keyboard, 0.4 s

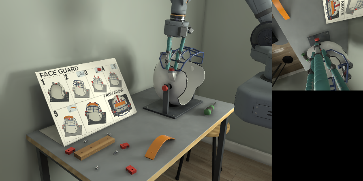R 157 218 1025, -8 99 7, -97 -10 22, 32. Camera 472, 0 31 95, 100 0 0

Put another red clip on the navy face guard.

> a31 r16 s44 i1 e2 j4 z8
